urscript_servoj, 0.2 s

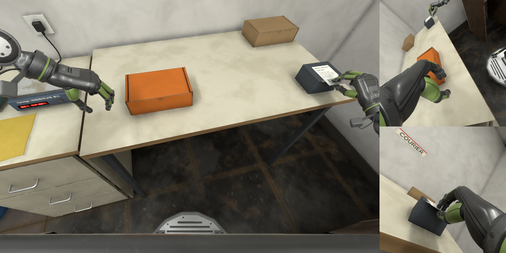R joints 25 51 -7 47 -23 41 70, 605 -566 79, 84 14 -52, 51 10 86, 3, tips 15 37 124, 24 54 125, 6 54 125, -10 40 66, -22 39 60. L joints 81 73 -76 107 113 -67 -41, 426 269 139, 0 0 -100, -33 94 0, 36, tips 15 -21 124, 23 -72 125, 6 -72 125, -10 -40 66, -21 -39 59. Torso joints 407. Base. Head 0 55. Camera 94 0 515, 57 0 -82, 0 -100 0
servoj([0.4444, 0.8972, -0.1154, 0.8194, -0.3974, 0.7236, 1.2299]) # right
rq_move(248) # right
set_thumb([0.015, 0.037, 0.124]) # right
set_index([0.024, 0.054, 0.125]) # right
set_middle([0.006, 0.054, 0.125]) # right
set_ring([-0.010, 0.040, 0.066]) # right
set_little([-0.022, 0.039, 0.060]) # right
servoj([1.4132, 1.2765, -1.3177, 1.8662, 1.9652, -1.1719, -0.7090]) # left
rq_move(160) # left
set_thumb([0.015, -0.021, 0.124]) # left
set_index([0.023, -0.072, 0.125]) # left
set_middle([0.006, -0.072, 0.125]) # left
set_ring([-0.010, -0.040, 0.066]) # left
set_little([-0.021, -0.039, 0.059]) # left
set_torso([0.407])
set_base([0.000, 0.000, 0.0000])
set_head([0.0009, 0.9604])

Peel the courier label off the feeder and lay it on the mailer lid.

servoj([0.4461, 0.8965, -0.1170, 0.8173, -0.3985, 0.7242, 1.2301]) # right
rq_move(255) # right
set_thumb([0.016, 0.049, 0.121]) # right
set_index([0.022, 0.049, 0.124]) # right
set_middle([0.006, 0.050, 0.123]) # right
set_ring([-0.010, 0.040, 0.063]) # right
set_little([-0.021, 0.039, 0.057]) # right
servoj([1.4133, 1.2757, -1.3178, 1.8652, 1.9651, -1.1721, -0.7090]) # left
set_thumb([0.016, -0.021, 0.124]) # left
set_middle([0.006, -0.073, 0.125]) # left
set_ring([-0.010, -0.041, 0.066]) # left
set_little([-0.021, -0.039, 0.060]) # left
set_base([0.000, 0.000, 0.0001])
set_head([-0.0009, 0.9578])
